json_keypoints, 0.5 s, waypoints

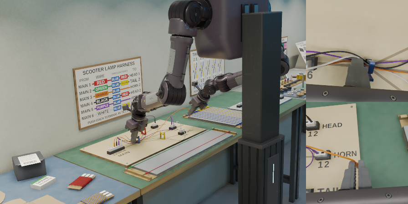R 482 -205 872, 64 9 -76, 13 -99 0, 4. L 502 186 814, 34 4 -94, 13 -99 0, 0. Base. Camera -939 1242 1442, 75 -62 -24, -65 -76 -5
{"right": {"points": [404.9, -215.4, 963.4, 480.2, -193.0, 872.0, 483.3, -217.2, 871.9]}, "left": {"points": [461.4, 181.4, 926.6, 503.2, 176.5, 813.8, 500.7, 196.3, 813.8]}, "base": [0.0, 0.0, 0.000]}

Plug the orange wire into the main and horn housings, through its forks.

{"right": {"points": [448.3, -167.0, 971.6, 523.9, -147.0, 880.1, 526.4, -166.9, 880.0]}, "left": {"points": [455.6, 183.9, 971.4, 498.1, 178.7, 858.8, 495.5, 198.6, 858.7]}, "base": [0.1, 0.0, 0.000]}
